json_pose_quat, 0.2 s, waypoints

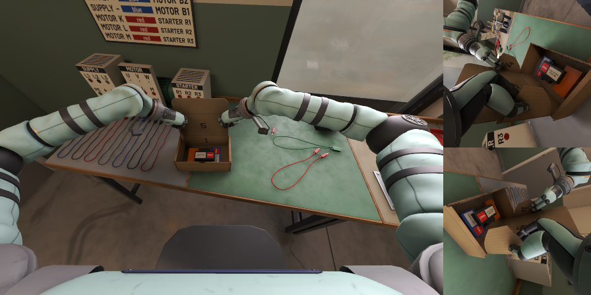R 509 -26 1027, 43 1 -90, -1 100 1, 0, tips 14 35 102, 18 45 104, 4 46 103. L 502 154 1025, 43 -1 -90, 2 100 0, 0, tips 14 -22 104, 17 -33 102, 4 -31 101. Base. Head 0 50. Camera 99 0 1436, 59 0 -80, 0 -100 0
{"right": {"position": [0.509, -0.026, 1.027], "rotation": [0.221, -0.003, 0.975, 0.005], "gripper": 0.000, "thumb": [0.014, 0.035, 0.102], "index": [0.018, 0.045, 0.104], "middle": [0.004, 0.046, 0.103]}, "left": {"position": [0.502, 0.154, 1.025], "rotation": [0.220, 0.012, 0.975, 0.000], "gripper": 0.000, "thumb": [0.014, -0.022, 0.104], "index": [0.017, -0.033, 0.102], "middle": [0.004, -0.031, 0.101]}, "base": [0.000, 0.000, 0.000], "head": [0.001, 0.874]}

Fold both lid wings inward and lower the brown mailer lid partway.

{"right": {"position": [0.485, -0.026, 1.012], "rotation": [0.270, -0.004, 0.963, 0.002], "thumb": [0.016, 0.061, 0.087], "index": [0.017, 0.030, 0.096], "middle": [0.004, 0.042, 0.101]}, "left": {"position": [0.478, 0.154, 1.009], "rotation": [0.272, 0.011, 0.962, -0.005], "thumb": [0.016, -0.051, 0.092], "index": [0.014, -0.017, 0.091], "middle": [0.005, -0.028, 0.099]}}
